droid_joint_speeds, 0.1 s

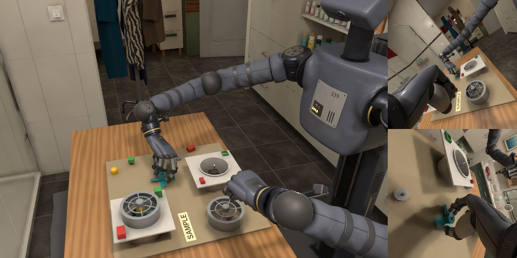R joints 68 34 -67 61 110 -80 -110, 615 -169 34, 29 19 -94, -55 83 0, 37, tips 15 20 124, 24 72 125, 6 72 125, -10 40 66, -22 39 59. L joints 49 51 -34 96 118 -73 -55, 509 172 179, 4 -45 -89, -7 89 -46, 0, tips 21 -44 80, 18 -46 124, 6 -44 74, -10 -40 66, -22 -39 60. Torso joints 646. Base. Camera 837 703 757, -31 -79 -52, -93 37 -2

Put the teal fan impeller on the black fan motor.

[0.00, -0.01, 0.00, -0.01, 0.00, 0.00, 0.00, 0.70, 0.000, 0.009, 0.000, 0.000, -0.015, 0.000, 0.000, -0.015, 0.000, 0.000, 0.000, 0.000, 0.000, 0.000, 0.000, 0.00, 0.00, 0.00, -0.01, 0.00, 0.00, 0.00, 1.00, 0.000, 0.000, 0.000, 0.000, 0.000, 0.000, 0.000, 0.000, 0.000, 0.000, 0.000, 0.000, 0.000, 0.000, 0.000, -0.001, 0.000, 0.000, 0.00]
